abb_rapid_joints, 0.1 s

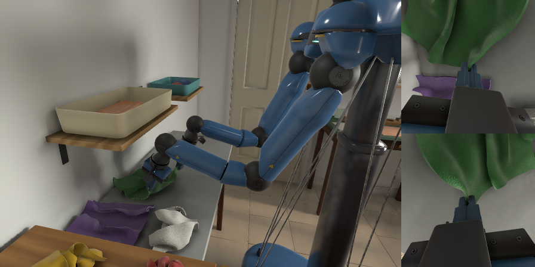R joints -27 20 91 -10 -95 -43, 570 -12 63, 32 -4 -95, 87 -38 31, 4. L joints -1 20 90 9 -88 -100, 631 172 62, 37 -16 -92, -90 17 -40, 3. Torso joints 658. Base. Camera 280 887 577, 20 -92 -35, -97 -22 2
T_ROB_R: MoveAbsJ [-26.9,20.1,91.2,-10.4,-95.1,-43.0], vmax, fine, tool0;
T_ROB_R: g_MoveTo 4.3;
T_ROB_L: MoveAbsJ [-1.0,19.7,90.2,8.7,-87.7,-99.5], vmax, fine, tool0;
T_ROB_L: g_MoveTo 2.9;
Set_torso [658.3];
Set_base [0.0,0.0,0.0];

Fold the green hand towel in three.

T_ROB_R: MoveAbsJ [-25.9,16.4,98.7,-10.6,-95.3,-49.5], vmax, fine, tool0;
T_ROB_R: g_MoveTo 0.0;
T_ROB_L: MoveAbsJ [-2.0,15.9,97.9,8.7,-89.3,-97.6], vmax, fine, tool0;
T_ROB_L: g_MoveTo 0.0;
Set_base [0.0,0.1,0.0];
